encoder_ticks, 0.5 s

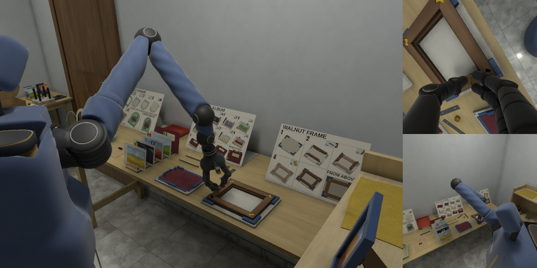R joints 122 22 104 137 49 -11 24, 249 -724 86, 7 -22 -97, 0 98 -22, 7, tips 0 -16 176, 15 13 178, -15 14 178. Torso joints 640. Base. Camera -906 -435 874, 90 -17 -41, -20 -98 -4
3442,2296,3235,3604,2603,1927,2322,7,0,-16,176,15,13,178,-15,14,178,640,0,0,2048

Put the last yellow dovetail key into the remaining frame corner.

3432,2314,3266,3567,2600,2069,2450,0,0,-11,175,15,9,177,-15,12,178,641,0,0,2048
